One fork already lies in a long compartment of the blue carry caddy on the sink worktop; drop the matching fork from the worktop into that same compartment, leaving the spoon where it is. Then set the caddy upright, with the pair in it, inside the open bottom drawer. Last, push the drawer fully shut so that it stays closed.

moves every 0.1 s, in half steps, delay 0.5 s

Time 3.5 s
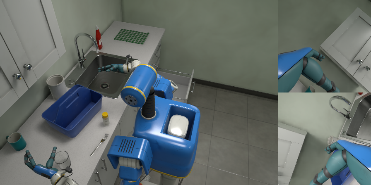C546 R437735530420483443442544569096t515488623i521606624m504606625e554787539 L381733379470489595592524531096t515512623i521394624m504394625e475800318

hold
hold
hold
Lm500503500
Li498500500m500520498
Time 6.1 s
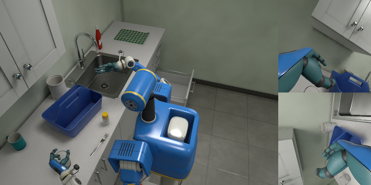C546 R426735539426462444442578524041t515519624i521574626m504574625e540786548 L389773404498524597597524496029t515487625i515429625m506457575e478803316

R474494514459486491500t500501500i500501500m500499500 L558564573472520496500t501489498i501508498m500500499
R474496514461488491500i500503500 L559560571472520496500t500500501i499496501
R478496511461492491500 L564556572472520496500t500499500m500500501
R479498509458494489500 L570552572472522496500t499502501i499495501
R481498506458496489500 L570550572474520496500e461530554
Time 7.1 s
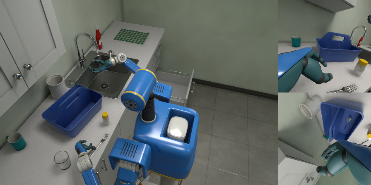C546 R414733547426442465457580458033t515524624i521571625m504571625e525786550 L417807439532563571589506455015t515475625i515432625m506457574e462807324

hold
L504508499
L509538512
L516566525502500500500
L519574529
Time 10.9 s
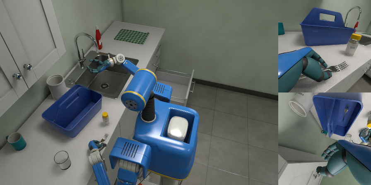C546 R411733548425440472460575447033t515523624i521571625m504571625e523787550 L427833452538568563586500449007t516468625i516436625m506457574e467816335

Lt499497500i500503500
Lt500495498i501505498m500500499
Lm500500497
L502494498t500493498i501507498
L502484498i501506499m500500497
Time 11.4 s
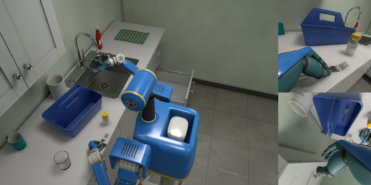C546 R411733548425440472460575447033t515523624i521571625m504571625e523787550 L427833452538568563586500449000t516462625i516442626m506457574e467816335

L502470498m500500497
L502460498
L502446498
L502430498
L501436496
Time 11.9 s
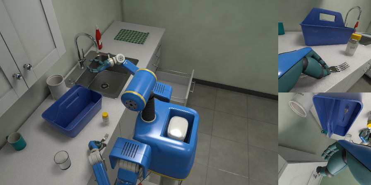C546 R411733548425440472460575447033t515523624i521571625m504571625e523787550 L427832452538568563586500449000t515461625i516443626m506457571e467816335

L502462498
hold
L502496498
hold
R501496496498498500500 L498492500500502500500
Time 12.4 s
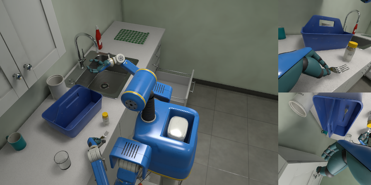C546 R411733548425440472460575447033t515523624i521571625m504571625e523787550 L427821452537568563586500449000t515461625i516443626m506457569e463815336

R493498497485498495500 L484466518497502497500
R485498499470496493500 L464436539494502493500
R478500501461496491500 L445426564493500489500
R476504501458496489500 L433434577491500488500
R480504501458500487500 L429440586491502488500t502494498m500500499
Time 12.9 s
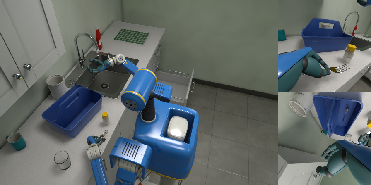C546 R411733548425440472460575447033t515523624i521571625m504571625e523787550 L427818452538568563586500449000t515461625i516443626m506457569e461815337

R485502497460504487500 L431440586489502488500
R486502493462506486500 L438440586489500488500
R486502493462506488500 L444440587490500492500
R486504491460506487500 L447440590487500499500
R484504491460506487500 L450440594485500506500
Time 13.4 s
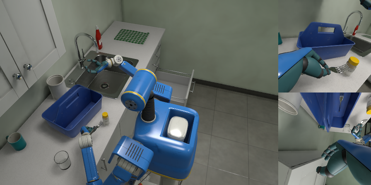C546 R406734549420441488467559426033t515523624i521571625m504571625e520788549 L414804467544568558584490448000t515461625i516443626m506457569e437811357

R484504491460506487500 L454438597484498510500
R486504491460506487500 L459444598484498512500
R488504491460506487500 L464464592484498512500e474412594
R487504489462508486500 L469492579486500511500e482420572
R485504487462510486500 L479530552e490452535
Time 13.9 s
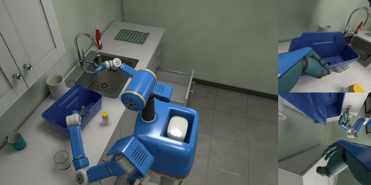C546 R402736549414450511469535412033t515523624i521571625m504571625e522787550 L400790489549572550583480448000t516460625i516443626m506457569e418795383

R482504484461512484500 L487558525497498505500e495482503
R481506482463512484500 L494576501500498502500e501514487
R483504479463512484500 L497580495
R483504481463512484500 L501582494
R484506485461512484500 L501580496
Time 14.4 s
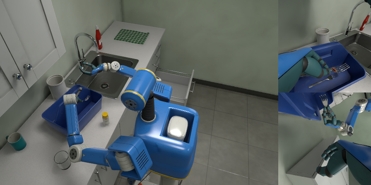C546 R398739549410468531465508407033t515523624i521571625m504571625e526779554 L391785511543581540585480451000t516460625i516443626m506457568e412775403

R485506489463514484500 L503578497
R485508489463514484500 L502580498
R485508489463516484500 L502578498
R487512487465514483500 L501574496t500495499
R491506488477510489500 L503546497
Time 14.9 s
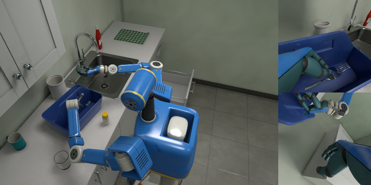C546 R393741546411489545457487411033t515523624i521571625m504571625e528756560 L390803511542581541585480452000t516460625i516443626m506457568e413780401

R498502492490504494500
L502498498
R503496497
hold
hold
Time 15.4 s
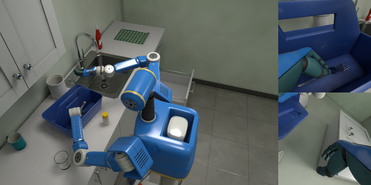C546 R389745545418517555443468425033t515523624i521571625m504571625e522736560 L390823511542581541585480451000t516461625i516444626m506457568e418789400

hold
R501494494
R502492491 L501494496
hold
hold
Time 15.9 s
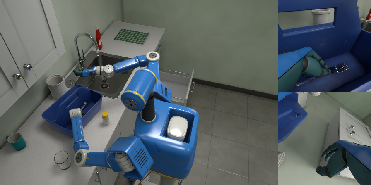C546 R390746545419518555442468425033t515523624i521571625m504571625e522735560 L390824511542581541585481451000t516461625i516444626m506457568e418789400

hold
Lt500495499i500505499
L502494498t500498500i500502500
Lt500501500i500499500
Lt500503500i500497500
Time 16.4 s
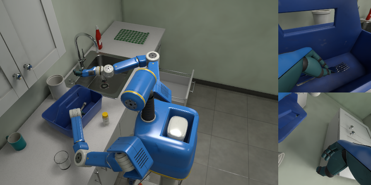C546 R389745544419518555442468425033t515523624i521571625m504571625e522735560 L390823511542581541585481452000t516461625i516444626m506457568e418789400

Lt500505499i500495499
Lt500512499i499489499m500500502
Lt500509499i499493499m500501503
Lt499506500i499496500m500501503
Lt500501500m500500502
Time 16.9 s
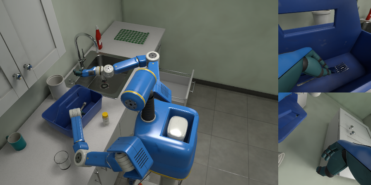C546 R389745544419518555442468425033t515523624i521571625m504571625e522735560 L390823511542581541585481452000t516462626i516442627m506457568e418789400

L501496496i500501500m500500502
R497502495491506496500 L501464496
R488508491479514488500 L502418498m500500502
R480514484470518484500 L502380498m500499502e471448507
R479514480467520483500 L502372498e469440509
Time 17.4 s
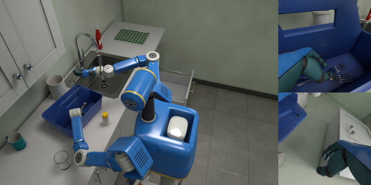C546 R389745544419518555442468425033t515523624i521571625m504571625e522735560 L390823511542581541585481452011t515472625i515434626m506457571e418789400

R481514480467522483500 L501372496
R482512477467522481500 L502372498
R484514477469524482500 L505374493
R482514477471526482500 L507376486
R480516476476528483500 L516394461502500498500
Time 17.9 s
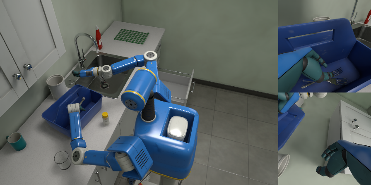C546 R387748543425532558434462436033t515523624i521571625m504571625e518734560 L390808511542581541585481452011t515472625i515435626m506457574e415784400

R479516470479532482500 L527416430505500493500
R480520466481534482500 L536450399504500491500
R479518462483534481500e412506473 L541472384506500488500
R479520464487536480500e412500467 L541490376506500488500
R479520464492538481500 L535500377506500488500e504542401
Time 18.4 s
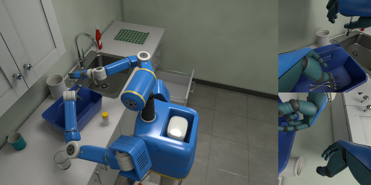C546 R383754538447560560416460464033t515523624i521571625m504571625e502734559 L391775509542581541585481452011t515472625i515435626m506457574e408768402

R482522465496538482500 L527510377506498490500
R484520465498538482500 L516516375506496492500
R486522464500538482500 L504528376507494496500
R485520462499538480500 L493536379510494500500
R483520463500538482500 L483544383511494502500
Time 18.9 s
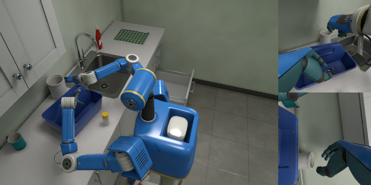C546 R378760530476574563404472495033t515523624i521571625m504571625e481736552 L400769483548575545584476451011t515472625i515435626m506457574e407776381

R485520462500538482500 L478546386511492502500
R485522462500538482500 L483534416507494503500
R488520464499538480500 L493516459
R492514475499528486500 L500502492500500500500
R498508492
